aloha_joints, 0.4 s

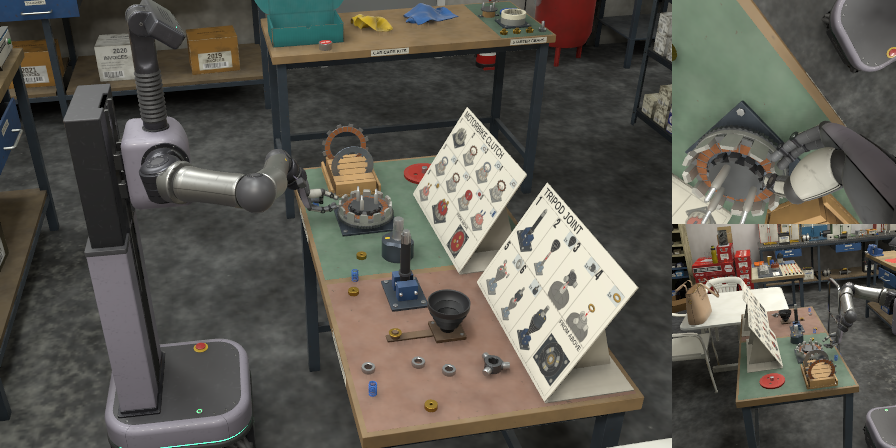R joints 101 43 72 127 -130 -69 -85, 502 -44 67, 97 6 -25, -26 11 -96, 13, tips 12 26 104, 19 52 106, 6 52 105, -8 34 53. Torso joints 666. Base. Camera 283 -1896 1123, 10 85 -52, 99 -13 -2
[1.761, 0.752, 1.258, 2.214, -2.264, -1.197, -1.477, 0.16, 0.012, 0.026, 0.104, 0.019, 0.052, 0.106, 0.006, 0.052, 0.105, -0.008, 0.034, 0.053, 0.666, 0.000, 0.000, 0.000]

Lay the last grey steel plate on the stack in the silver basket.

[1.770, 0.754, 1.283, 2.208, -2.216, -1.193, -1.458, 0.15, 0.013, 0.027, 0.104, 0.019, 0.052, 0.106, 0.006, 0.051, 0.105, -0.008, 0.034, 0.056, 0.666, 0.000, 0.000, 0.000]
